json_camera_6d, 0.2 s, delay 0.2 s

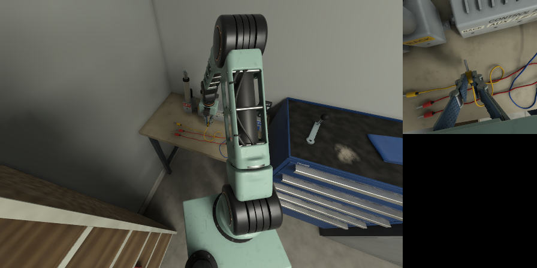R 45 -71 866, 3 53 84, 95 24 -19, 14. Camera 713, 0 -61 -79
{"arm": {"position": [0.045, -0.071, 0.866], "rotation": [0.304, -0.810, 0.501, 0.952, 0.240, -0.189], "gripper": 0.014}}

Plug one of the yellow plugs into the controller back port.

{"arm": {"position": [0.072, -0.064, 0.876], "rotation": [0.352, -0.795, 0.494, 0.935, 0.276, -0.222], "gripper": 0.000}}
